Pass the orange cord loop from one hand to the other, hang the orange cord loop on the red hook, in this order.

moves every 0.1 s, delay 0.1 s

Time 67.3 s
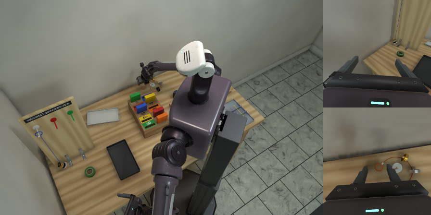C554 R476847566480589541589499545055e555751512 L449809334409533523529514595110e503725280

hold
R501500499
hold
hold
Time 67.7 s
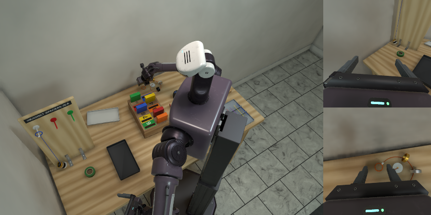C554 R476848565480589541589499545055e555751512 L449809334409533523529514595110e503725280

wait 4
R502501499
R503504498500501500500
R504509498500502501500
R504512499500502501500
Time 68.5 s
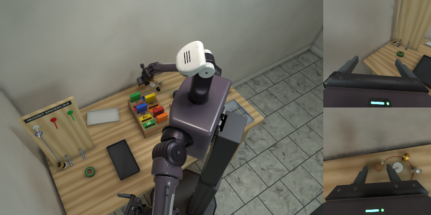C554 R477849565480589541590500544055e555752511 L449809334409533523529514595110e503725280

R503515501500502500500
R501517503
R499517505
R498514506
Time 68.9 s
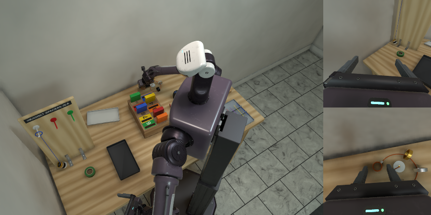C554 R478857566481589541591500542055e549754508 L449809334409533523529514595110e503725280

R498509504500501501500
R500505502
R501502501500500500500
hold
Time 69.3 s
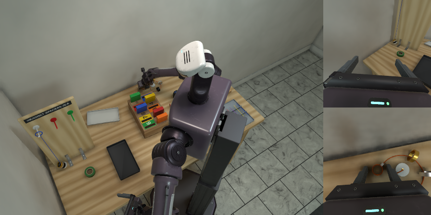C554 R477860568481589541591500541055e544755506 L449809334409533524529514595110e503725280

hold
R501501501500500500475
hold
hold
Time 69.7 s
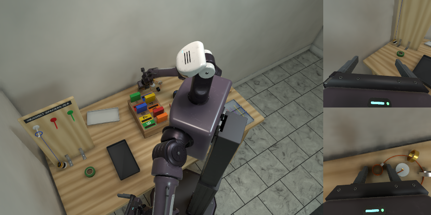C554 R477860568481589541591500541055e544755506 L449809334409533524529514595110e503725280

hold
hold
R501501500
hold
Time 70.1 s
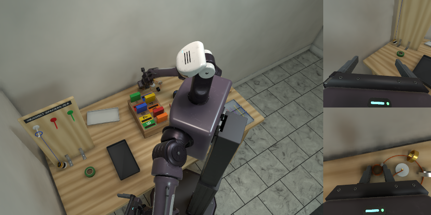C554 R477860568481589541591500541034e544755506 L449809334409533524529514595110e503725280

hold
R501498500
R501494500
R501487500
R503481499
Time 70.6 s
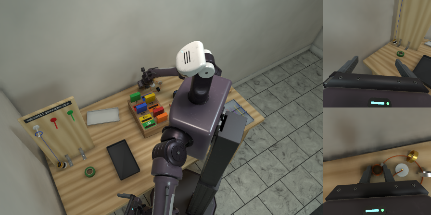C554 R477859568481589541591500541034e547754508 L449809334409533523529514595110e503725280

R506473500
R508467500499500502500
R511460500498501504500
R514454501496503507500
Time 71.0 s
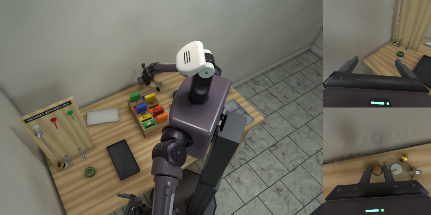C554 R479846568479589541591502541034e560749514 L449809334409533523529514595110e503725280

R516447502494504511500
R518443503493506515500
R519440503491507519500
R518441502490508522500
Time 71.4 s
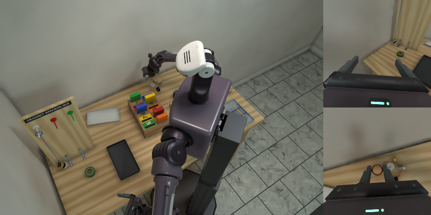C554 R486823569465587536592523533034e581734520 L449809334409533524529514595110e503725280

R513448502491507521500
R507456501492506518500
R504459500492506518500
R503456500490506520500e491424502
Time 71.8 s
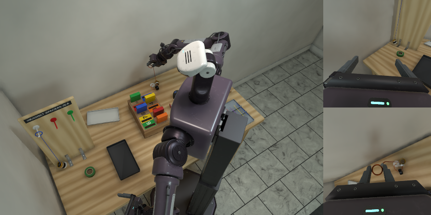C554 R491801570444577531583553518034e588703523 L449808334409533524529514595110e503725280

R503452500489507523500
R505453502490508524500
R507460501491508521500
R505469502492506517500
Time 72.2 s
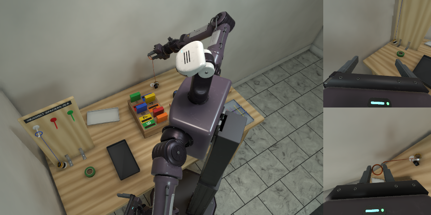C554 R493782570425560527562578500034e588684521 L449809334409533523529514595110e503725280

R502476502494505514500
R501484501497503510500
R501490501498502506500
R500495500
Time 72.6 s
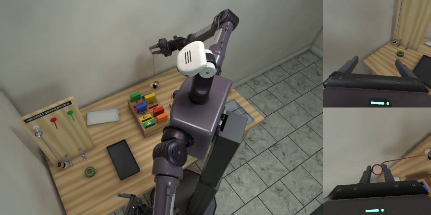C554 R494773571416547528547588490034e590682519 L449809335409533523529514595110e503725280

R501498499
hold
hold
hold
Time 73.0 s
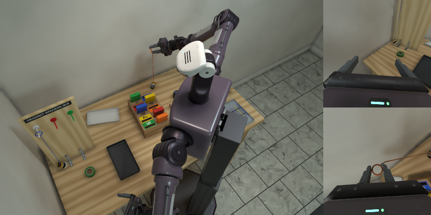C554 R494772571416546528545588489034e590682519 L449808334409533523529514595110e503725280

hold
hold
R501497498 L499500501502500500460
R502495497 L498500504503500499460
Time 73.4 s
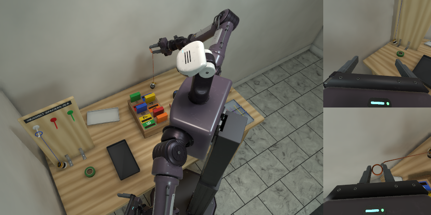C554 R494772571416547528545588489034e590682519 L449809335409533524529513595110e503725280

R502492496 L496500509506501499460
R502490496 L493500514510501498500
R502488496 L491499519513501497466
R502488497 L489498524515502496500
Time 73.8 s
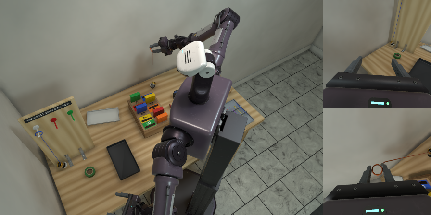C554 R494769570416547528546588489034e590678518 L446809340410533528530501595073e502726280

R502488498 L487497530518503495500
R501486499 L485495535521503494500
R500480499 L484493539524504492500
R501474499 L484490544527505490500
